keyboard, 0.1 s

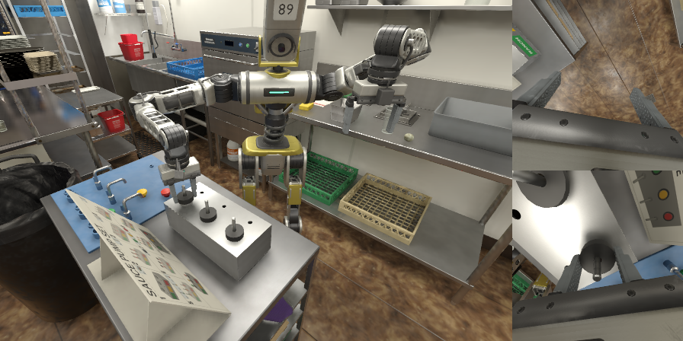R -228 509 619, 0 100 -1, -86 0 -51, 51. L 302 273 618, 0 100 0, 100 0 5, 110. Base. Camera 646, 0 55 83, 100 0 0

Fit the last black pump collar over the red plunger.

R> e11 x10
